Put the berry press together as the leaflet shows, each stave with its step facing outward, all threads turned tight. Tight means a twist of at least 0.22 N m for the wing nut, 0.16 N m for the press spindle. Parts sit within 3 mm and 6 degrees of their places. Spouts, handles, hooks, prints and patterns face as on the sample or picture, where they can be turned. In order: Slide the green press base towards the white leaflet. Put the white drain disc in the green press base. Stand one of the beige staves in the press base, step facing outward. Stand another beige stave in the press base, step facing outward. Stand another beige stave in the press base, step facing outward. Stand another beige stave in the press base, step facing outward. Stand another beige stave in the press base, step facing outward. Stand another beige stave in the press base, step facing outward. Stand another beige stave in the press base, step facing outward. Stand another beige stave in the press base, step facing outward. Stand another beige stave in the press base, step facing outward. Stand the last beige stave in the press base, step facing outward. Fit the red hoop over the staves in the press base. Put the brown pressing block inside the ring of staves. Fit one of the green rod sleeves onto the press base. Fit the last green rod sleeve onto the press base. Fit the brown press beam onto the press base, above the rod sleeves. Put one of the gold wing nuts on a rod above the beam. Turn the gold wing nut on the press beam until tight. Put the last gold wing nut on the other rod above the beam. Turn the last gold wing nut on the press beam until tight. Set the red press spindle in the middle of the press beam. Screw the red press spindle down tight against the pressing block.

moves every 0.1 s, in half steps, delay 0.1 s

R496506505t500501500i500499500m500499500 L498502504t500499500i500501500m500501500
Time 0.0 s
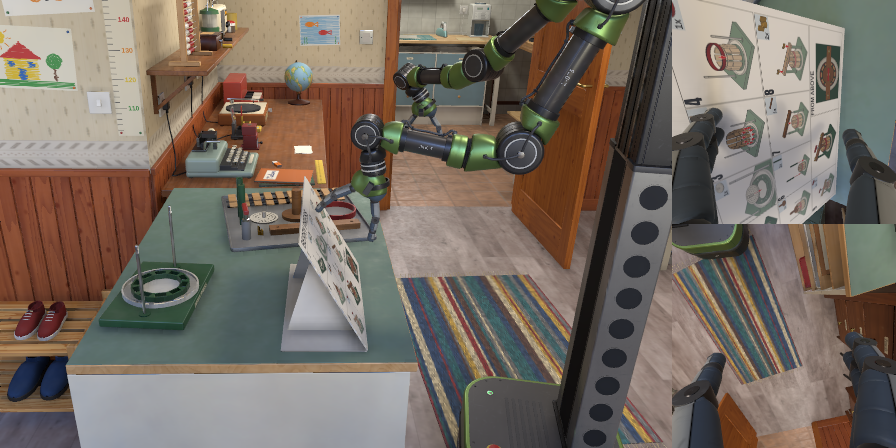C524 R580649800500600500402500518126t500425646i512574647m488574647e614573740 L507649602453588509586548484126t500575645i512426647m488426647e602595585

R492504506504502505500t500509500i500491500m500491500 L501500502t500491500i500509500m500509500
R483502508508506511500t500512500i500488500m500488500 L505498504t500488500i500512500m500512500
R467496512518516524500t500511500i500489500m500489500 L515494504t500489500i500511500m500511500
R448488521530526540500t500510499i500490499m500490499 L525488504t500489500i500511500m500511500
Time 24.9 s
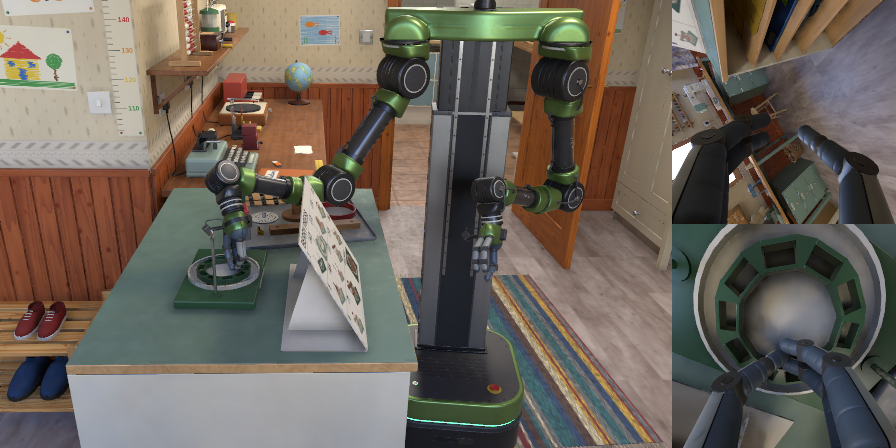C524 R435687614499600500446499584000t500496644i512504646m488504645e503648671 L602692620472559424554575538030t500524645i512477646m488477646e683666701

Rt500501500
hold
R514506509
hold
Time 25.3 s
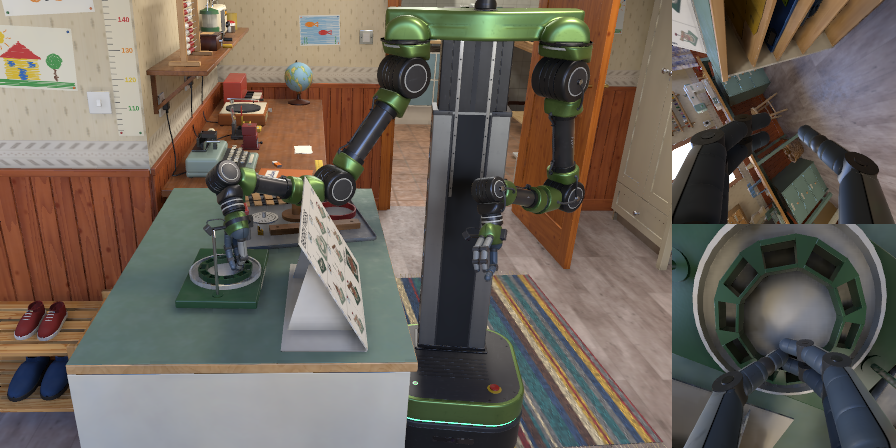C524 R436687614499600500447499585000t500496644i512504646m488504645e503648672 L603692620472559424554575538030t500524645i512477646m488477646e683666701

hold
hold
Ri500499500
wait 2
Ri500499499
hold
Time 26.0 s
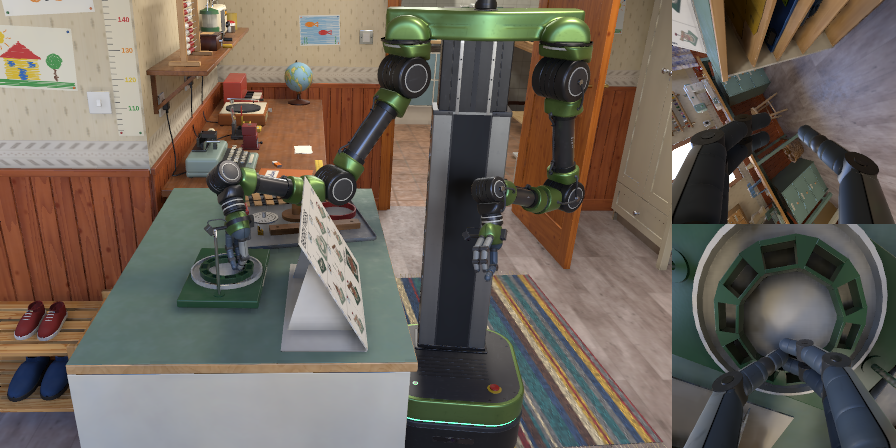C524 R437687615500600501447499585000t500496644i512504646m488504645e503649672 L603692620472559424554575538030t500524645i512477646m488477646e683666701

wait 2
R503504500
R498502497t500494501i500505501m500506501
R488498491t500485501i500513501m500513501
R480492487t500481501i500517501m500516501
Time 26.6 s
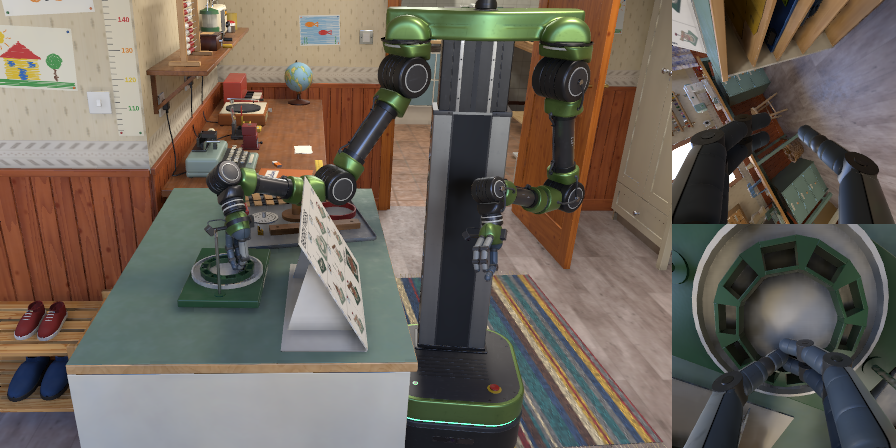C524 R436687615500600501447499585000t500494644i512505646m488507646e503648671 L603692620472559424554575538030t500524645i512477646m488477646e683666701

R478480487t500483501i500516501m500513501
R482466493500504503500t500491500i500509500
R495450514501512504500t500498500m500503500
R513440538502522509500i500501500
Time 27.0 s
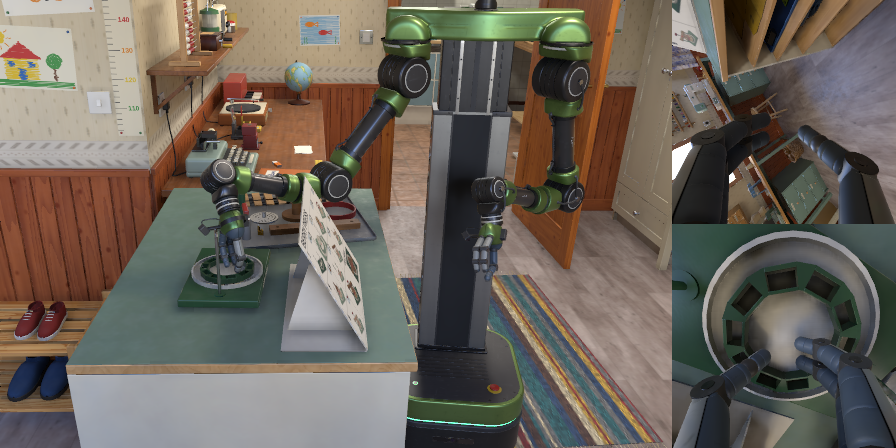C524 R433684613500600501448499585029t500475645i512521647m488521647e500645670 L602692619472559424554575538030t500524645i512477646m488477646e683666701

R532436566501536512500t500502500
R548436587498546514500
R560440603496552515500
R564446612495556514500
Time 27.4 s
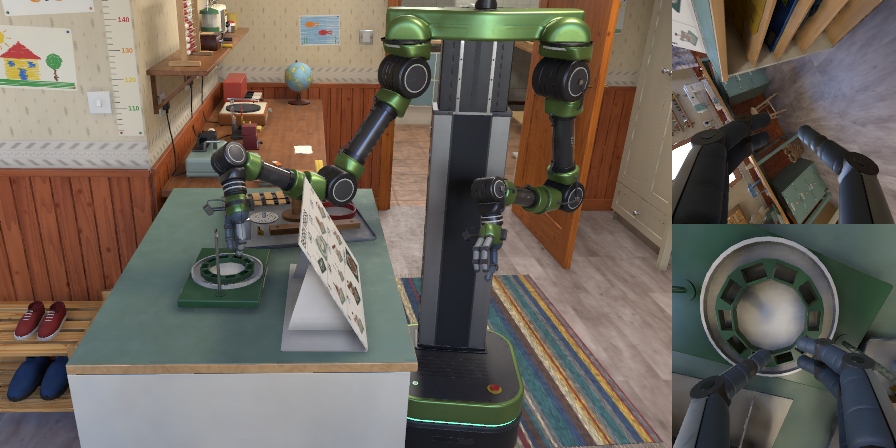C524 R437674623494600501466497594027t500477645i512522647m488522647e509654677 L603692620472559424554575538030t500524645i512477646m488477646e683666701

R558456621494556512500
R551468627496558511500
R539480631496558508500
R528492637496560505500
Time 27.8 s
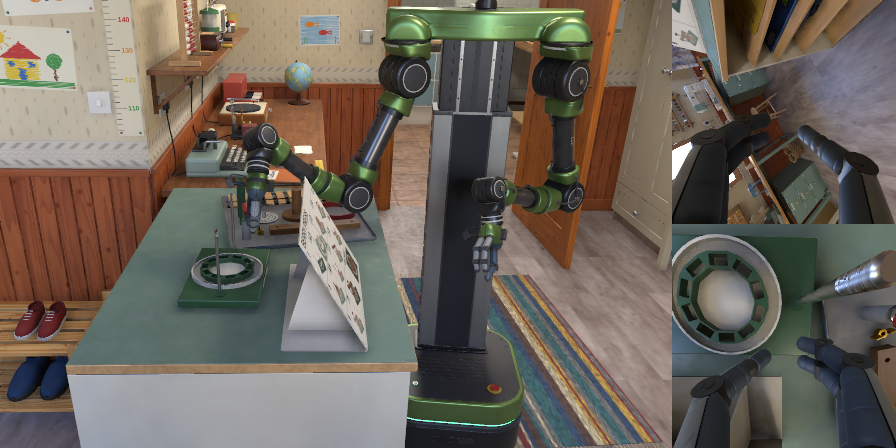C524 R446666643487599501497499600027t500477645i512522647m488522647e521662688 L603692620472559424554575538030t500524645i512477646m488477646e683666701

R513502638496562501500
R505512639496564498500
R501520637492568493500
R501528637492568489500
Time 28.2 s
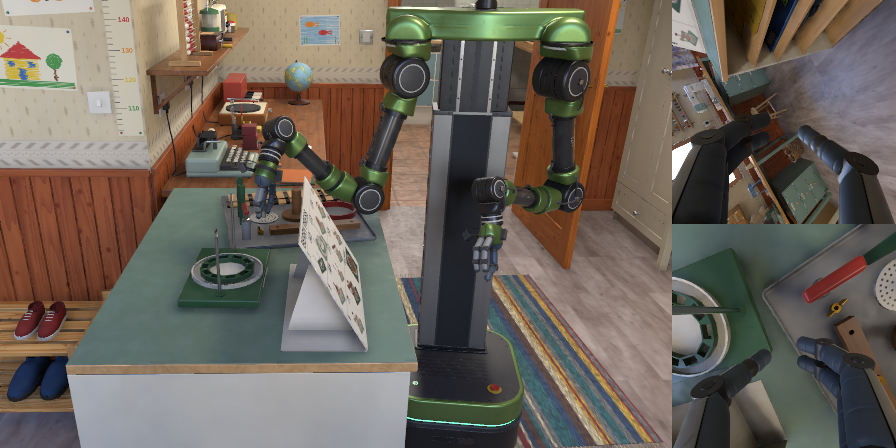C524 R447667665487599503532502595027t500477645i512522647m488522647e529666696 L603692620472559424554575538030t500524645i512477646m488477646e683666701

R502534636490568487500
R503536638491564484500
R501534637493560488500
R499530638496556491500
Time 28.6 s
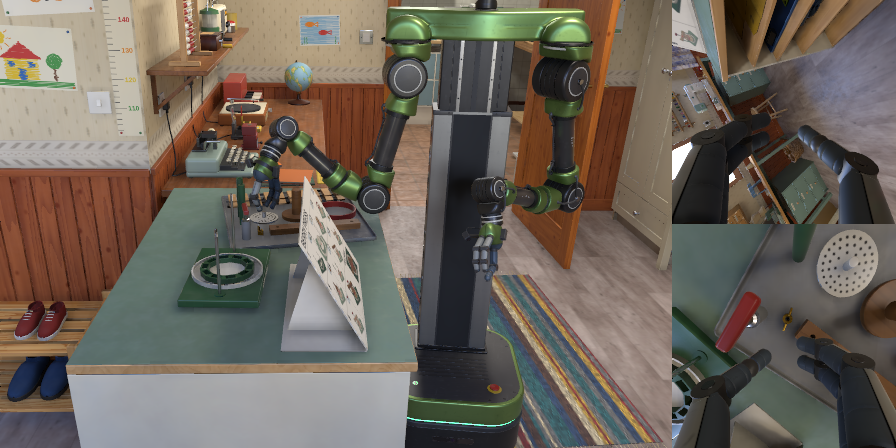C524 R447671684494600501562503579027t500477645i512522647m488522647e534667700 L603692620472559424554575538030t500524645i512477646m488477646e683666701

R491530634498556494500
R483534628500556497500
R476544605502554496500
R472550579503550498500
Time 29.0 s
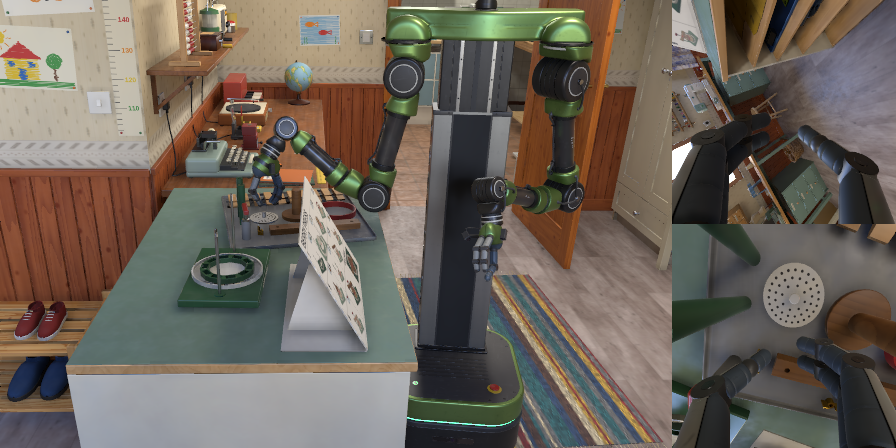C524 R446676706499600499584501555027t500477645i512522647m488522647e535667704 L603692620472559424554575538030t500524645i512477646m488477646e683666701

R478544547503536498500
R487534522
R494520509501508502500
R500512503501504502500
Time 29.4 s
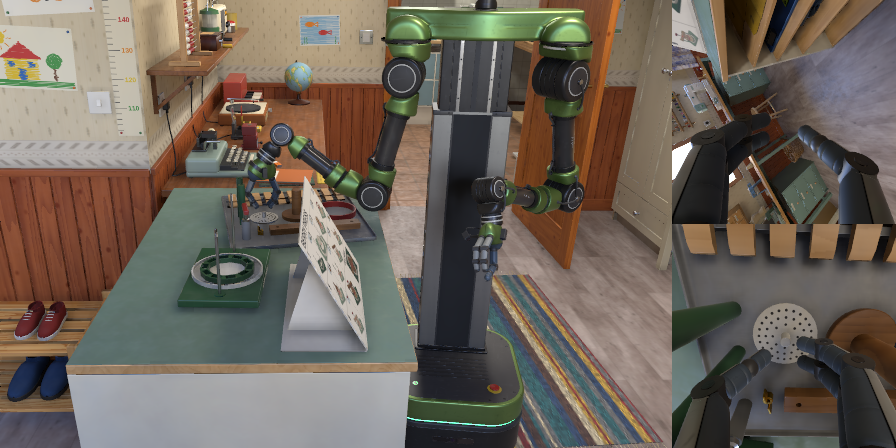C524 R442683716501600500594499534027t500477645i512522647m488522647e535667705 L603692620472559424554575538030t500524645i512477646m488477646e683666701

hold
hold
hold
hold
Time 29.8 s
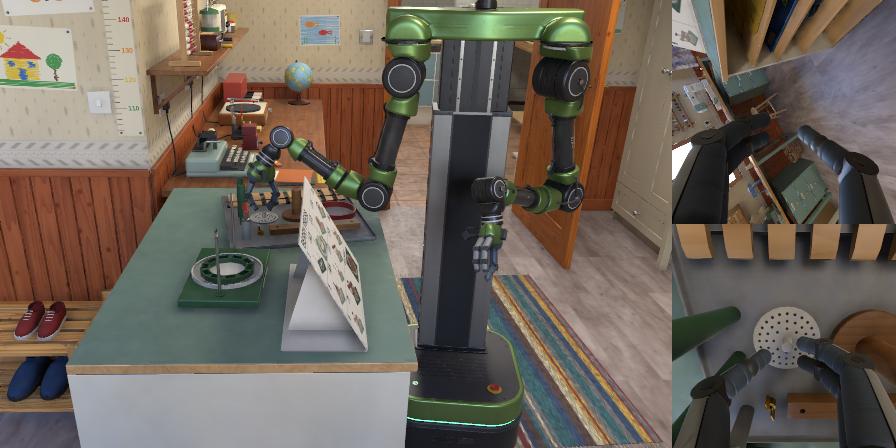C524 R441685717500600500595500532027t500477645i512522647m488522647e536667705 L603692620472559424554575538030t500524645i512477646m488477646e683666701

hold
hold
R503502498
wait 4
R504506502
R504512502
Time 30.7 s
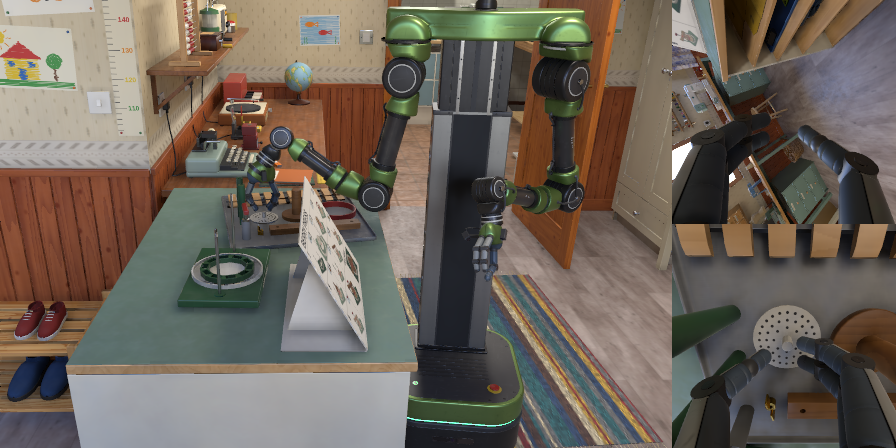C524 R441685716500600500595500533027t500477645i512522647m488522647e536667705 L603692620472559424554575538030t500524645i512477646m488477646e683666701

R505524504
R505532504
R504532502
R503526500
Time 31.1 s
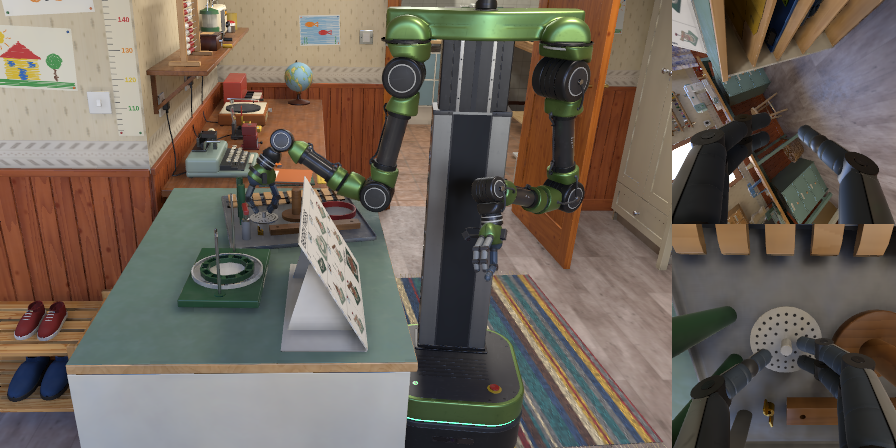C524 R442689717501600500595499533027t500477645i512522647m488522647e538668705 L603692620472559424554575538030t500524645i512477646m488477646e683666701

hold
R503508500
hold
hold
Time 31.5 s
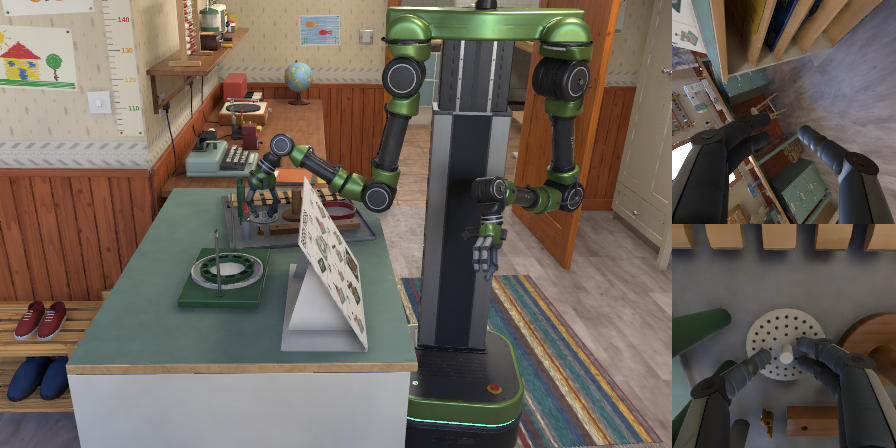C524 R442691717500600500595500533027t500477645i512522647m488522647e539668704 L603692620472559424554575538030t500524645i512477646m488477646e683666701

Rt500503500i500496500m500496500
Rt500504500i500495500m500495500
Rt500504500i500495500m500495500
Rt500504500i500495500m500495500
Rt500504500i500495500m500495500
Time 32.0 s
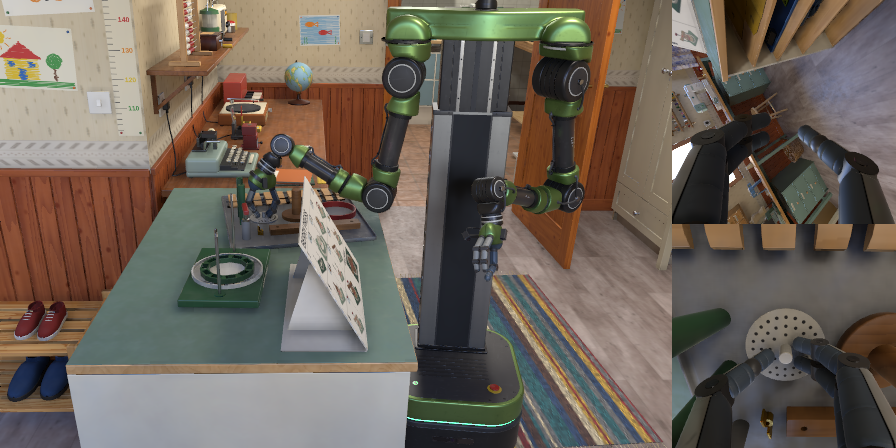C524 R442691717500600500595500533018t500482645i512517647m488516647e539668704 L603692620472559424554575538030t500524645i512477646m488477646e683666701

Rt500504500i500495500m500495500
Rt500504500i500495500m500495500
Rt500504500i500495500m500495500
Rt500504500i500495500m500495500
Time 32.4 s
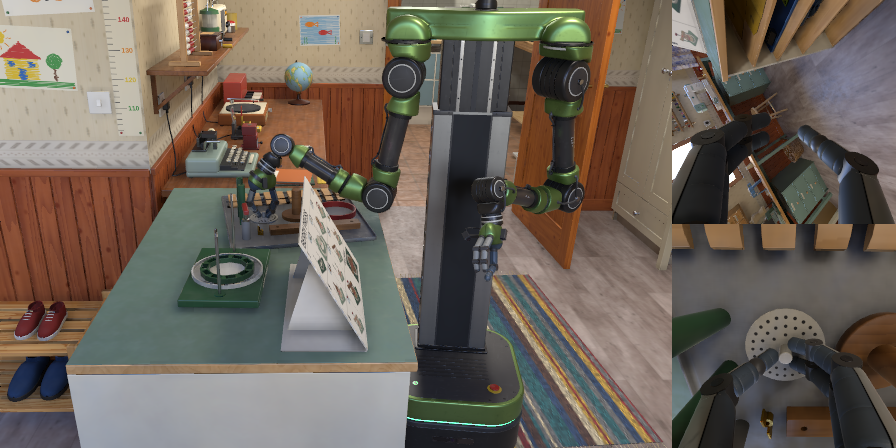C524 R442691717500600500595500533008t500486645i512512647m488511647e539668704 L603692620472559424554575538030t500524645i512477646m488477646e683666701

Rt500499500i500499500m500495500
Rm500495500
R503502500498498501500t500504499i500496499m500499499
Rt500507498i500494498m500497498
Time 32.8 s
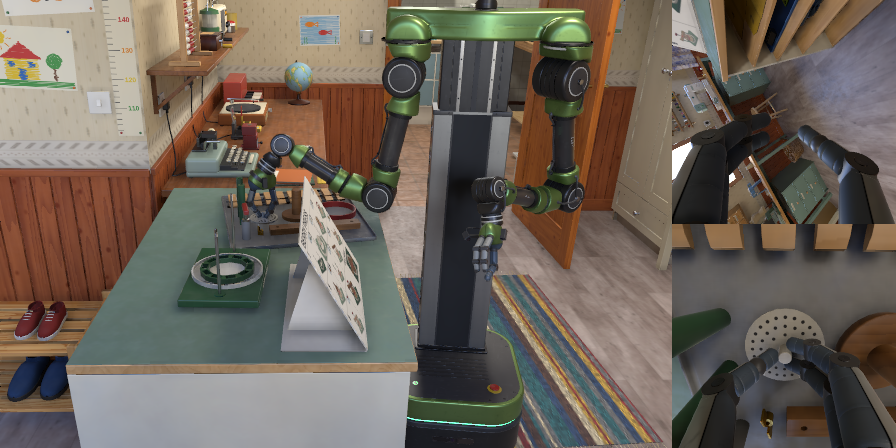C524 R442691717500600500595500533006t500486645i512511647m488506647e539668704 L603692620472559424554575538030t500524645i512477646m488477646e683666701

Rt500510497i500492497m500496497
R503502500500500500500t500508497
Rt500508497i500491497
hold
Rm500498500
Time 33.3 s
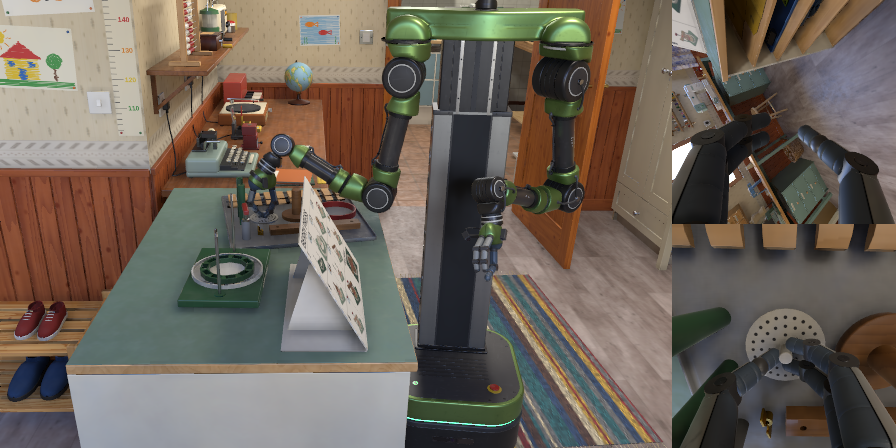C524 R442691717500600500594500533002t500488645i512510647m488504645e539668704 L603692620472559424554575538030t500524645i512477646m488477646e683666701

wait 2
R501494502
R503484500
R508466494500496503500
R515448484498492507500i500490496m500499499
R528434461494484515500
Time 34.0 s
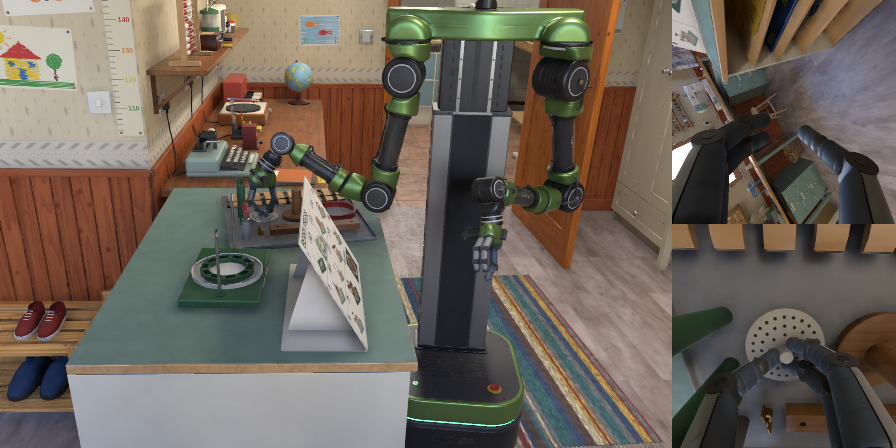C524 R442689717500600500594500533001t500489645i512511647m488504645e539668705 L603692620472559424554575538030t500524645i512477646m488477646e683666701

R543428438491478524500
R547430412489470536500
R542434396490466547500
R528446381488462551500
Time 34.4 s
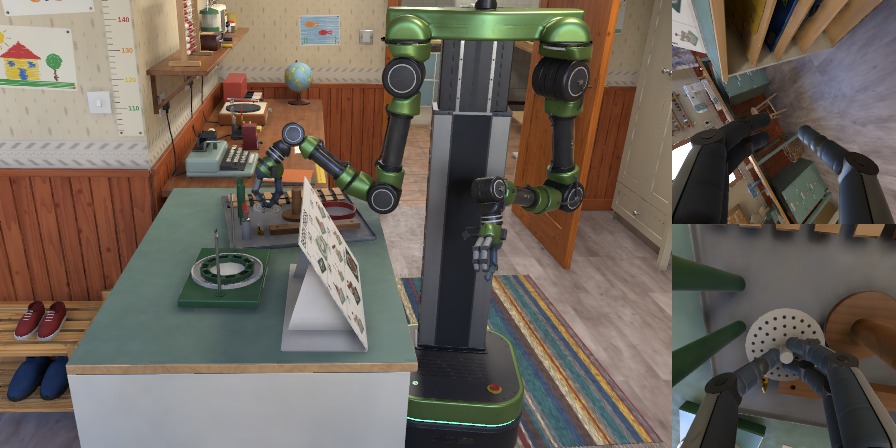C524 R448677706485599495588515545001t500489645i512511647m488504645e549669702 L603692620472559424554575538030t500524645i512477646m488477646e683666701

R519458373489462548500
R515468366490462537500
R514472362495462526500
R513472358500456517500i500489495m500500501
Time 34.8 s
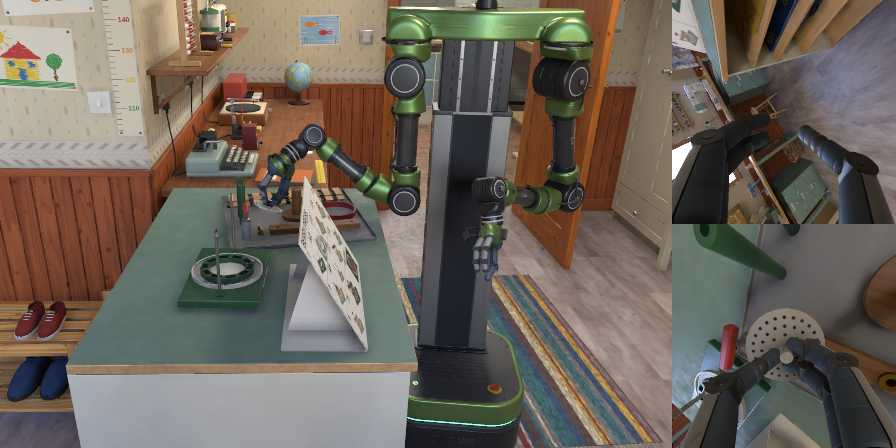C524 R450670688465592485572537559001t500489645i512511647m488504645e559669701 L603692620472559424554575538030t500524645i512477646m488477646e683666700

R510472357507452510500
R505472356514444502500
R496478355520438497500
R485482354525432494500
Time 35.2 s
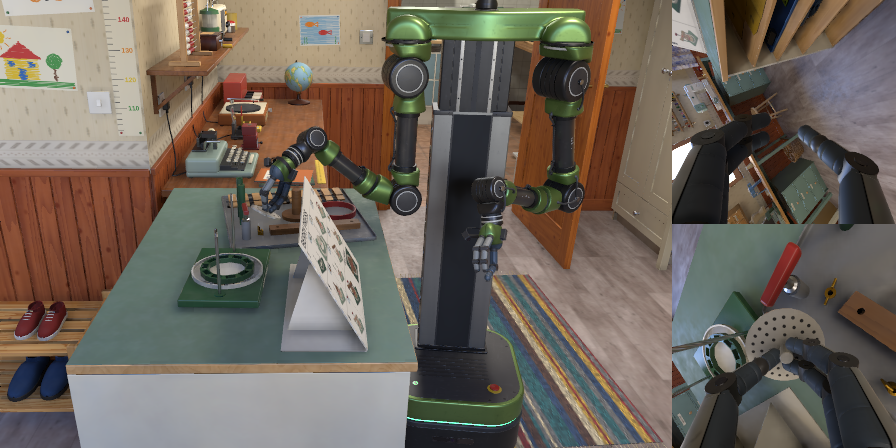C524 R452665661464591478548538579001t500489645i512510647m488505646e551669700 L603692620472559424554575538030t500524645i512477646m488477646e682666700

R473490355528430491500
R460498357530426487500
R448508364532424486500
R438522374532422483500
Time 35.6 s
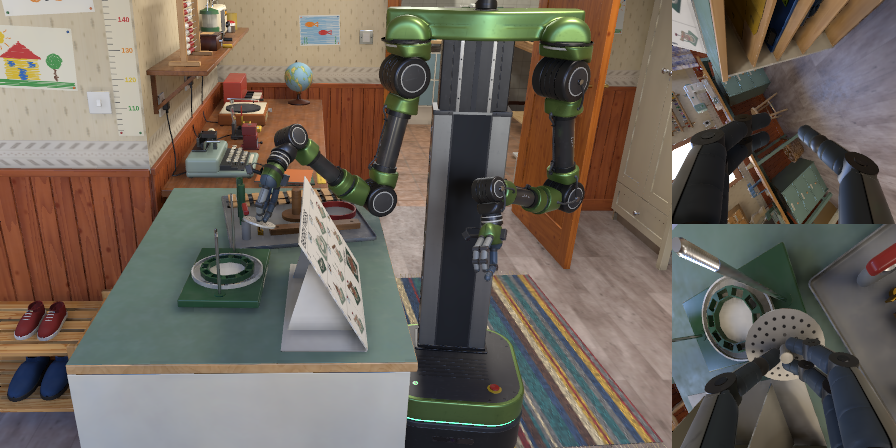C524 R447664638477596482514522597001t500489645i512510647m488505646e526664689 L603692620472559424554575538030t500524645i512477646m488477646e683666700

R431534384531422484500
R430546397527426482500
R433550410524432482500
R446550431521444484500
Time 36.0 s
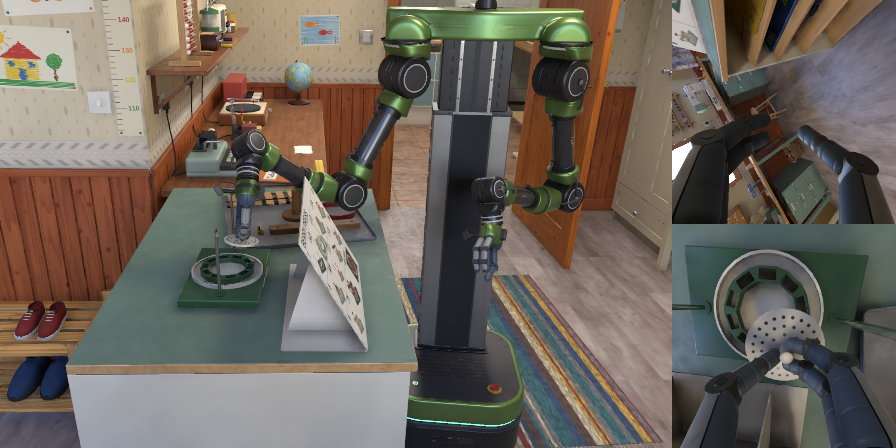C524 R436670619492599493473505596001t500489645i512510647m488505646e505651674 L603692620472559424554575538030t500524645i512477646m488477646e683666701

R461546452513458488500
R481538474507474492500
R493526490
R500514500502494499500
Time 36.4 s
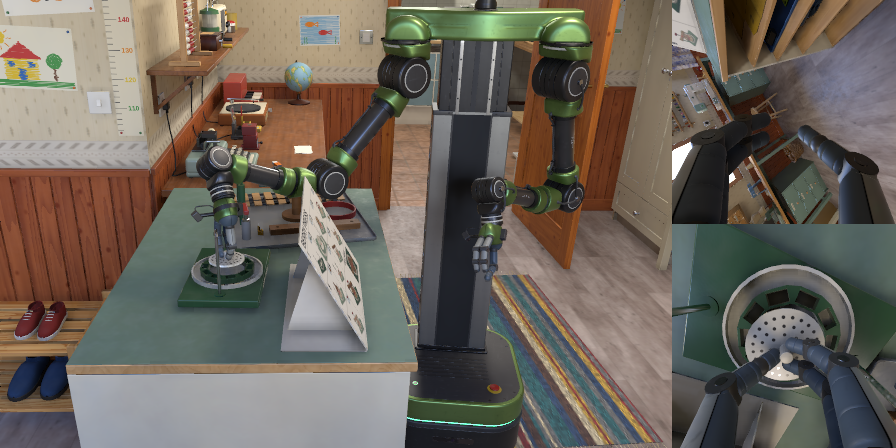C524 R429678611500600500451500587001t500489645i512510647m488505646e497642668 L603692619472559424554575538030t500524645i512477646m488477646e683666701

R501506502
hold
hold
hold
